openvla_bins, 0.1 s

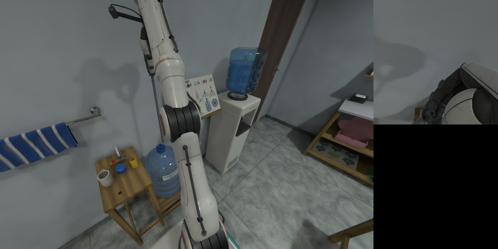R -175 -274 625, 1 81 59, -26 -57 78, 5, tips 22 52 176, 34 82 179, 9 76 178, -15 61 79, -31 59 72. Base. Camera 698, 0 -80 -60

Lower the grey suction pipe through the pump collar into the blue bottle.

126 130 125 128 128 128 0 128 128 128 128 128 128 128 128 128 128 128 128 128 128 128 128 128 128
